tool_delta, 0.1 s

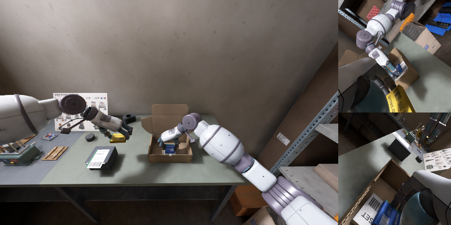R -4 580 492, -4 98 17, -100 -4 -1, 53, tips 20 12 153, 30 86 155, 6 85 155. L -265 439 445, 3 95 30, -100 3 1, 74, tips 21 -3 153, 30 -99 155, 6 -98 155. Base. Head 0 33. Camera 622, 0 54 84, 100 0 0

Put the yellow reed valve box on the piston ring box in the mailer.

R502500507500500500485t501516499i500492498m500495499 L500500500500500500485t501487500i500508500m500504499 B500500500
